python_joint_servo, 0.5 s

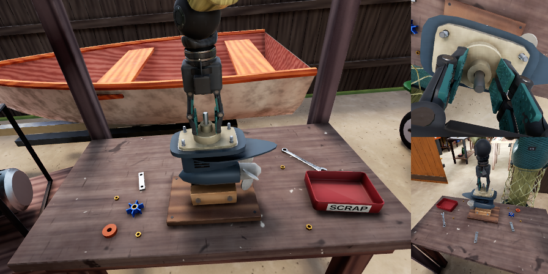R joints 130 33 31 111 -64 -51 38, 698 -218 272, 0 0 -100, 21 -98 0, 42. Torso joints 702. Base. Camera 236 -330 553, 80 20 -56, 20 -98 -7
arm.servo_j([2.276, 0.581, 0.538, 1.934, -1.114, -0.886, 0.666])
arm.gripper.move(0.042)
torso.move(0.702)
base.move(0.000, 0.000, 0.000)

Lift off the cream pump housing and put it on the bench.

arm.servo_j([2.275, 0.580, 0.539, 1.932, -1.112, -0.886, 0.665])
arm.gripper.move(0.005)
